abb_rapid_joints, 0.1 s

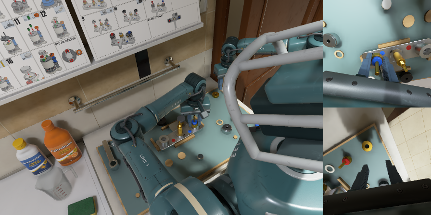R joints 102 48 -113 84 -80 77 -132, 525 -300 941, 0 0 -100, -26 -97 0, 42. L joints 84 5 -88 85 -96 92 53, 429 -54 934, -1 1 -100, 45 89 0, 27. Torso joints 396. Base. Camera -57 310 1661, 63 -29 -72, -50 -86 -9
T_ROB_R: MoveAbsJ [102.4,47.6,-113.0,83.8,-80.0,77.3,-131.6], vmax, fine, tool0;
T_ROB_R: g_MoveTo 41.5;
T_ROB_L: MoveAbsJ [83.7,5.0,-87.8,85.0,-95.8,91.5,53.3], vmax, fine, tool0;
T_ROB_L: g_MoveTo 26.6;
Set_torso [396.3];
Set_base [0.0,0.0,0.0];

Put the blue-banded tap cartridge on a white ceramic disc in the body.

T_ROB_L: MoveAbsJ [83.3,0.1,-87.5,76.1,-97.2,90.7,67.7], vmax, fine, tool0;
T_ROB_L: g_MoveTo 0.0;
Set_base [0.1,0.1,0.0];
